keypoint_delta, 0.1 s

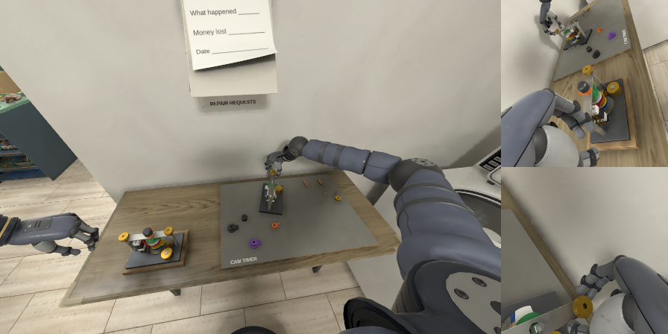R 106 526 580, 1 100 -1, -53 1 84, 34, tips 15 23 124, 24 71 125, 7 71 125, -10 40 64, -22 40 58. L -460 465 205, 6 100 3, -85 7 -53, 18, tips 15 -30 124, 24 -63 126, 6 -63 125, -10 -40 66, -21 -39 60. Base. Camera 1510, 0 65 76, 100 0 0

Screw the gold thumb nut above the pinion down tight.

R501499501514501509483500495t500500500i500500500m500500500r500500501l500500500 L500500500495501498503500503t500500500i500500500m500499500r500500500l500500500
